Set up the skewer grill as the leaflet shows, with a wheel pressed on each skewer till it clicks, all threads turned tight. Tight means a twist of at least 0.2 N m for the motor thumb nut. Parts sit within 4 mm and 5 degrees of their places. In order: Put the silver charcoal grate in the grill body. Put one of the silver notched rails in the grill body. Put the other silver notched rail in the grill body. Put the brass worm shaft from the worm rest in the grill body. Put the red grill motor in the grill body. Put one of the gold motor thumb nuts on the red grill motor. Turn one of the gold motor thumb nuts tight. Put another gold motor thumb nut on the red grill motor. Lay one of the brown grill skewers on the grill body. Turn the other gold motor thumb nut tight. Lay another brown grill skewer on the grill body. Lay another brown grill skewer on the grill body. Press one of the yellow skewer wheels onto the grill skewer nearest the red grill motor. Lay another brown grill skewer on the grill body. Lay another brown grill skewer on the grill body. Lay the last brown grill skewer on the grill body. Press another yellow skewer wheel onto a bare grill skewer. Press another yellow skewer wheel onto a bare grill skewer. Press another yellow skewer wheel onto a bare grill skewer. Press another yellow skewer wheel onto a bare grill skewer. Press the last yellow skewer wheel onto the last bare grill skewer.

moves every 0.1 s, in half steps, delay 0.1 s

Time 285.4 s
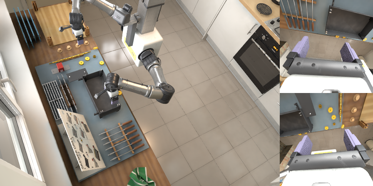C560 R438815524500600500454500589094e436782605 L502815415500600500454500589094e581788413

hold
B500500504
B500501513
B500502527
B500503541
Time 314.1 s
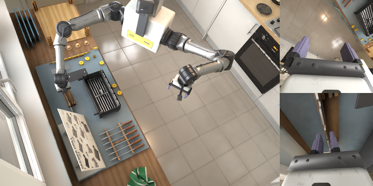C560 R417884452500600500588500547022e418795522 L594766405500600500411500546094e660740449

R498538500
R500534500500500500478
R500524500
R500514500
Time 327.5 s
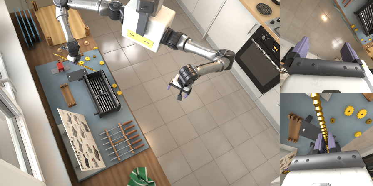C560 R432863504500600501538500593012e407787577 L594766405500600500411500546094e660739449

R532492428498538500500
R533498426498538499500
R533500428500538498500
R533504428500538500500e510506415
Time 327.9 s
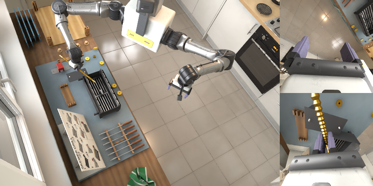C560 R438862489500600500562500578012e406788561 L594766405500600500411500546094e660739449

R533506428498538500500
R532510428498538500500
R530512437500536500500
R526512446500530500500
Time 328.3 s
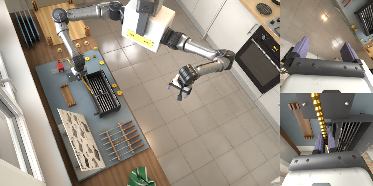C560 R445864474500600500581500558012e409791545 L594766405500600500411500546094e660740449

R517508463500520500500
R509504477500512500500
R503500489
hold
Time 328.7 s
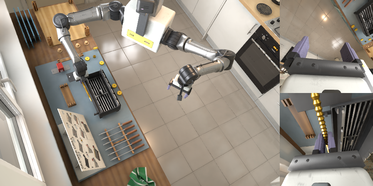C560 R448866467500600501588500547012e412793536 L594766405500600500411500546094e660740449

hold
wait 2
R504500491
R511502477
R523506453
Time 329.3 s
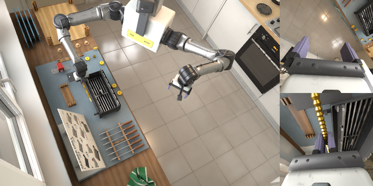C560 R449866466500600500588500547012e412793535 L594766405500600500411500546094e660740449

R535510434
R542514419
R542516419
R535516434
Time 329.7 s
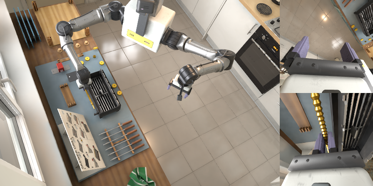C560 R456869452500600501588500547012e418796522 L594766405500600500411500546094e660740449

R523518453
R511522477
R504526491
R500526500
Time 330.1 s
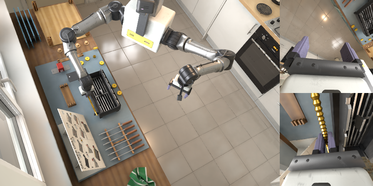C560 R460873444500600500588500547012e425800512 L594766405500600500411500546094e660740449

R500524500500500500514e505506497
R498516500
R500508498
R498504500
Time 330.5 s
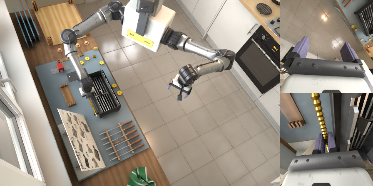C560 R460877444500600500588500547013e426802512 L594766405500600500411500546094e660739449

hold
hold
hold
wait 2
R500490500
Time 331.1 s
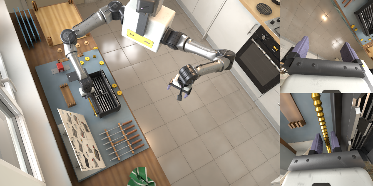C560 R460878444500600500588500547026e426802512 L594766405500600500411500546094e660739449

R499478502
R494462508
R485452516
R471454532
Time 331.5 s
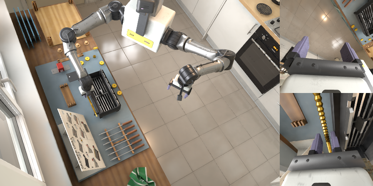C560 R460873445500600500588500547026e425800513 L594766405500600500411500546094e660739449

R454462549500500500538
R440478566
R431492577
R426500582
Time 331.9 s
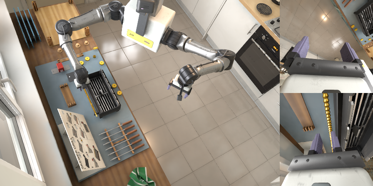C560 R450866456500600500588500547032e417795523 L594766405500600500411500546094e660739449

R426502582
R428504582e469484592
R428508582e475484591
R428512582
